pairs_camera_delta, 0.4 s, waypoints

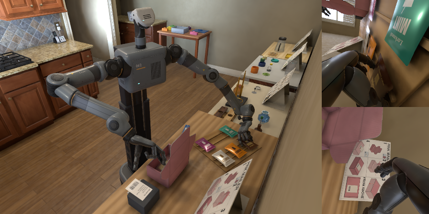R -49 241 869, 18 98 -11, 97 -15 21, 96, tips 17 -13 122, 29 106 123, 6 107 125, -13 40 67. L 572 232 1372, 34 94 -5, 80 -26 54, 49, tips 16 -2 124, 28 -91 125, 6 -44 73, -13 -40 64. Base. Camera 971, -2 -84 -54

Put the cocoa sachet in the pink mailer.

R: position x=+1 y=+0 z=+0 thumb thumb_x=+0 thumb_y=+0 thumb_z=+0 index index_x=+0 index_y=+0 index_z=+0 middle middle_x=+0 middle_y=+0 middle_z=+0 ring ring_x=+0 ring_y=+0 ring_z=+0 | L: position x=-11 y=-36 z=-23 rotation rx=+0.5 ry=-0.2 rz=-0.2 grip=-20 thumb thumb_x=+1 thumb_y=-20 thumb_z=+0 index index_x=-2 index_y=+21 index_z=+0 middle middle_x=+0 middle_y=+0 middle_z=-5 ring ring_x=+0 ring_y=+0 ring_z=-4
